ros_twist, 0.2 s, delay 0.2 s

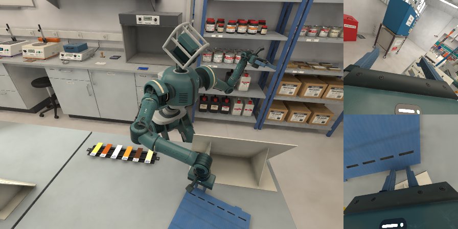R 533 -310 19, -6 15 -99, -93 -38 0, 28. L 368 453 394, 96 -27 -7, -24 -93 27, 110. Base. Camera 799 -716 751, -63 53 -57, 63 77 2

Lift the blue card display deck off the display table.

right_twist: {linear: {x: -0.155, y: -0.123, z: 0.000}, angular: {x: 0.00, y: 0.00, z: 0.11}}
right_gripper: {position: 0.000}
left_twist: {linear: {x: 0.000, y: 0.000, z: 0.000}, angular: {x: 0.00, y: 0.00, z: 0.00}}
left_gripper: {position: 0.110}
cmd_vel: {linear: {x: 0.000, y: 0.000}, angular: {z: 0.00}}
